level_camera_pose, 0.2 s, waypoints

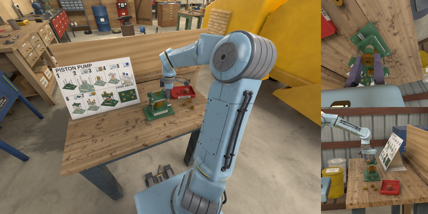R 41 419 542, 1 100 0, 2 0 -100, 27. Base. Camera 573, 0 69 73, 100 0 0
R510605385501600500502500400027 B500500500

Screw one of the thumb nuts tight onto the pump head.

R509605386501600501458501409018
